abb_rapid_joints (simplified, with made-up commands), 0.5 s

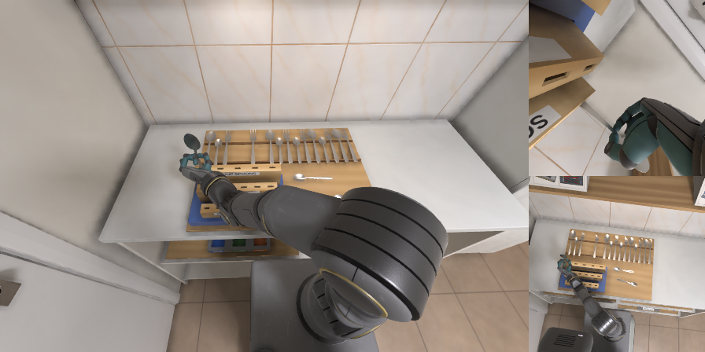R joints 69 -7 118 138 10 -52 -88, 411 329 179, 100 8 -1, -7 100 5, 0, tips 15 30 90, 16 46 92, 5 37 56. Torso joints 451. Base. Head -2 53. Camera 13 157 594, 60 -2 -80, -3 -100 0
MoveAbsJ [68.8,-7.5,118.1,138.0,10.5,-52.4,-87.5], v10, fine, tool0;
g_MoveTo 0.0;
Set_thumb [14.5,30.4,89.7];
Set_index [16.0,46.2,91.7];
Set_middle [5.4,36.7,55.5];
Set_torso [450.6];
Set_base [0.0,0.0,0.0];
Set_head [-1.9,53.1];

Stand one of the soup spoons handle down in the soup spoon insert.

MoveAbsJ [68.9,-7.6,118.1,138.1,10.4,-52.5,-87.4], v10, fine, tool0;
g_MoveTo 5.5;
Set_thumb [14.5,25.8,89.8];
Set_index [15.0,53.0,91.7];
Set_middle [5.4,36.7,58.5];
Set_base [0.2,0.0,0.0];
